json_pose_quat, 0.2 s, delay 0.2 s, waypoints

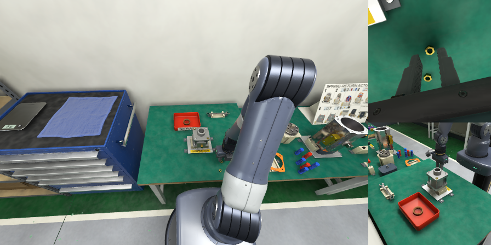R 336 -85 40, 1 0 -100, 1 -100 0, 25. Base. Head -3 50. Camera 17 149 753, 64 -3 -77, -5 -100 0
{"arm": {"position": [0.336, -0.085, 0.040], "rotation": [0.000, -1.000, -0.004, -0.004], "gripper": 0.025}, "base": [0.000, 0.000, 0.000], "head": [-0.052, 0.872]}

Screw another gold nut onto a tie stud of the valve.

{"arm": {"position": [0.336, -0.085, 0.014], "rotation": [-0.001, -1.000, 0.000, -0.003]}, "head": [-0.050, 0.870]}
